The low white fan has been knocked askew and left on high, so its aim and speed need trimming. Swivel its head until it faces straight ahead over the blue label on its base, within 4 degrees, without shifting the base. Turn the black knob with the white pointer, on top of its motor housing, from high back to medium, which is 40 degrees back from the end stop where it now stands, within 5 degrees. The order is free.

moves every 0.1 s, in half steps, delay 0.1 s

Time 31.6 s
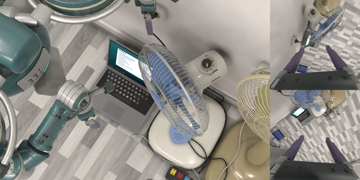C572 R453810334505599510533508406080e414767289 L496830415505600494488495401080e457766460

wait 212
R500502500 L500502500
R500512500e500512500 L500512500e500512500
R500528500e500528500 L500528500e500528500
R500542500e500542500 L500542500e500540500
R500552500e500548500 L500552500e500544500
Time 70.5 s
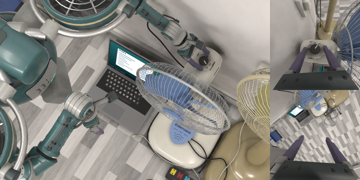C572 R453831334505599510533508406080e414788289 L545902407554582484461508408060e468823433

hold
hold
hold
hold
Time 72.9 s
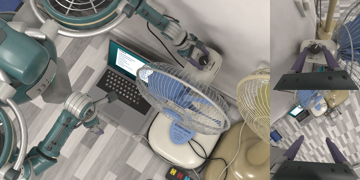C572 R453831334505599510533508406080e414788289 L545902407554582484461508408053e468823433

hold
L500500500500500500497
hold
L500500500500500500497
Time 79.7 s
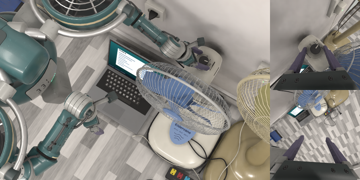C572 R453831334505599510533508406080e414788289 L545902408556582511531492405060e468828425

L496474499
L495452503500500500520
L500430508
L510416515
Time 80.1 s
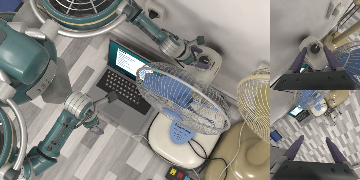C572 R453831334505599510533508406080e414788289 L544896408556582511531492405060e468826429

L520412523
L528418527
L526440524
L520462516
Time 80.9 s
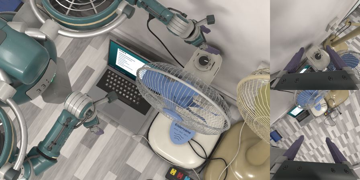C572 R453831334505599510533508406080e414788289 L550873414556582511531492405080e471816437

hold
hold
hold
hold
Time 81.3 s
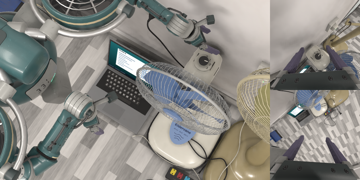C572 R453831334505599510533508406080e414788289 L550874414556582511531492405080e470816437

hold
hold
hold
hold
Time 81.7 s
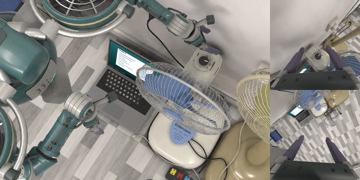C572 R453831334505599510533508406080e414788289 L550874414556582511531492405080e470816437

hold
hold
hold
hold
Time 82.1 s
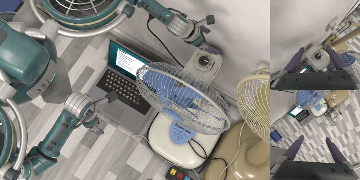C572 R453831334505599510533508406080e414788289 L550874414556582511531492405080e470816437

hold
hold
hold
hold
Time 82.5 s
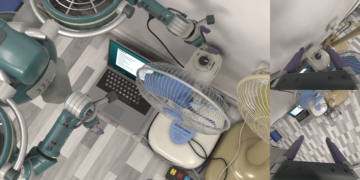C572 R453831334505599510533508406080e414788289 L550874414556582511531492405080e470816437

hold
hold
hold
hold
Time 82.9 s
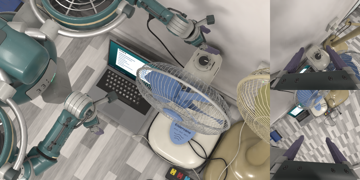C572 R453831334505599510533508406080e414788289 L550874414556582511531492405080e470816437

hold
hold
hold
hold
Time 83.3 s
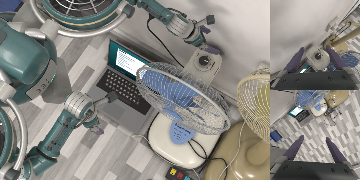C572 R453831334505599510533508406080e414788289 L550874414556582511531492405080e470816437

hold
hold
hold
hold
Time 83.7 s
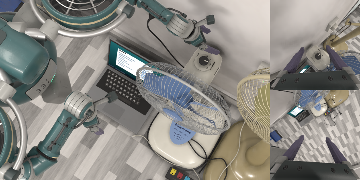C572 R453831334505599510533508406080e414788289 L550874414556582511531492405080e470816437

hold
hold
hold
hold
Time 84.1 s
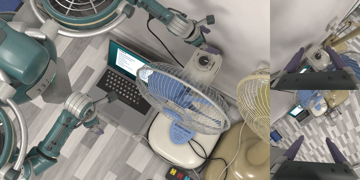C572 R453831334505599510533508406080e414788289 L550874414556582511531492405080e470816437

hold
hold
hold
hold
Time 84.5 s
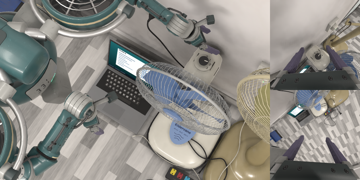C572 R453831334505599510533508406080e414788289 L550874414556582511531492405080e470816437

hold
hold
hold
hold
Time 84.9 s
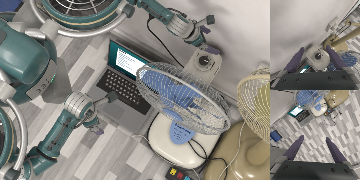C572 R453831334505599510533508406080e414788289 L550874414556582511531492405080e470816437

hold
hold
hold
hold
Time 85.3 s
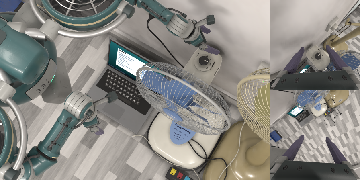C572 R453831334505599510533508406080e414788289 L550874414556582511531492405080e470816437

done
